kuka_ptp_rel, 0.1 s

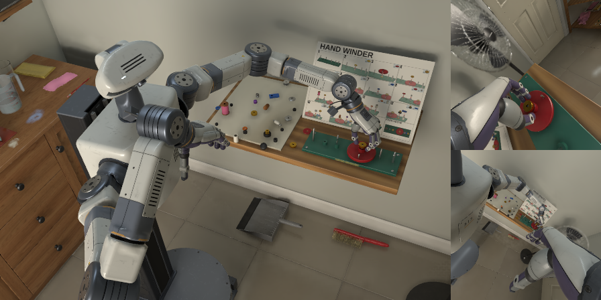R joints -67 130 126 118 -49 89 -172, 299 -118 457, -1 0 -100, 18 98 0, 96, tips 15 -12 123, 21 106 124, 4 106 125, -13 107 122, -28 104 102. L joints 69 66 -76 75 92 -47 -16, 626 453 61, -1 1 -100, -94 34 1, 31, tips 15 -24 124, 23 -70 126, 6 -70 125, -10 -41 66, -22 -40 59. Torso joints 694. Base. Camera 681 -744 1186, -32 64 -70, 93 36 -9

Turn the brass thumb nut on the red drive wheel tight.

R: PTP_REL {A1 -0.09, A2 -0.07, A3 -0.01, A4 -0.04, A5 -0.01, A6 0.02, A7 -0.13}
L: PTP_REL {A1 0.37, A2 0.03, A3 -0.81, A4 2.66, A5 -8.86, A6 -1.39, A7 14.55}
L: GRIP(31.7)
